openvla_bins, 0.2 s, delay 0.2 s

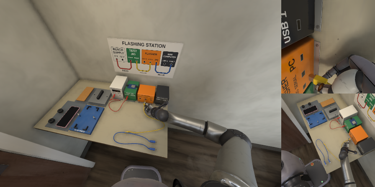R 32 80 703, -60 -59 53, 0 67 74, 3, tips 14 28 105, 13 50 105, 5 38 55, -8 35 49. Base. Camera 622, 0 -67 -75

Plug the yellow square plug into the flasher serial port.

129 126 130 128 130 127 1 128 128 128 128 128 128 128 128 128 128 128 128 128 128 128
